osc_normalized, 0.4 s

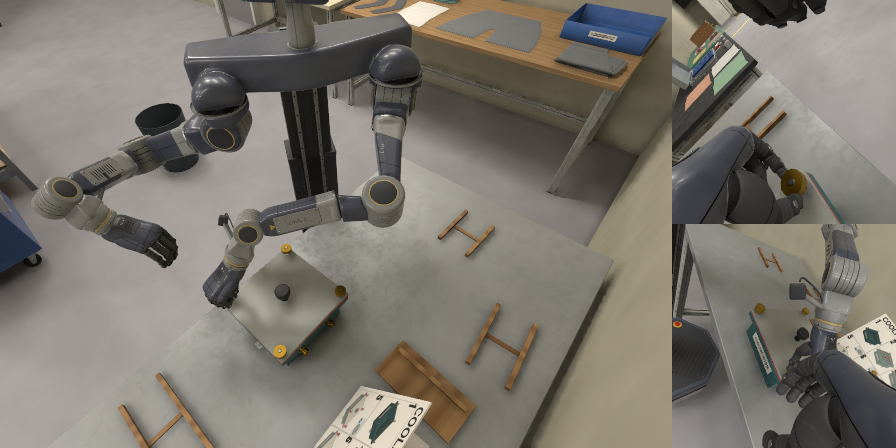R 268 -433 242, 0 -1 -100, 26 97 -1, 40, tips 15 19 124, 21 74 126, 4 74 125, -13 75 122, -28 76 109. L 366 -303 124, 2 1 -100, -44 90 0, 9, tips 18 -31 124, 15 -65 125, 7 -45 63, -10 -43 56, -22 -42 51. Base. Camera 856 -87 916, -64 10 -76, 22 97 -5

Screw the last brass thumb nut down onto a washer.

[0.000, 0.000, 0.000, 0.000, 0.000, 0.000, 0.17, 0.000, 0.000, 0.000, 0.000, 0.000, 0.000, 0.000, 0.000, 0.000, 0.000, 0.000, 0.000, 0.000, 0.000, 0.000, -0.013, -0.002, 0.000, -0.001, 0.008, -0.025, 1.00, 0.000, 0.000, 0.000, 0.000, 0.000, 0.000, 0.000, 0.000, 0.000, 0.000, 0.000, 0.000, 0.000, 0.000, 0.000, 0.000, 0.000, 0.000]
